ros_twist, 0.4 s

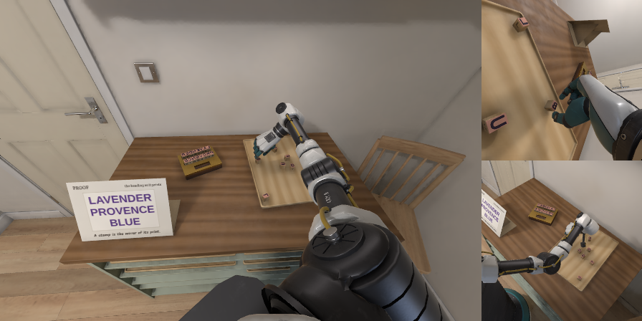R 476 -537 910, 34 -4 -94, 11 99 0, 18, tips 15 24 125, 15 70 125, 6 44 74, -10 40 66, -21 39 60. Base. Head -40 42. Camera 68 -60 1470, 55 -47 -69, -64 -77 1

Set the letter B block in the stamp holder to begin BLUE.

twist: {linear: {x: 0.012, y: 0.011, z: -0.033}, angular: {x: 0.00, y: 0.00, z: 0.02}}
gripper: {position: 0.018}
thumb: {thumb_x: 0.000, thumb_y: 0.000, thumb_z: 0.000}
index: {index_x: 0.000, index_y: 0.000, index_z: 0.000}
middle: {middle_x: 0.000, middle_y: 0.000, middle_z: 0.000}
ring: {ring_x: 0.000, ring_y: 0.000, ring_z: 0.000}
little: {little_x: 0.000, little_y: 0.000, little_z: 0.000}
cmd_vel: {linear: {x: 0.000, y: 0.000}, angular: {z: 0.000}}
head: {pan: 0.00, tilt: 0.00}
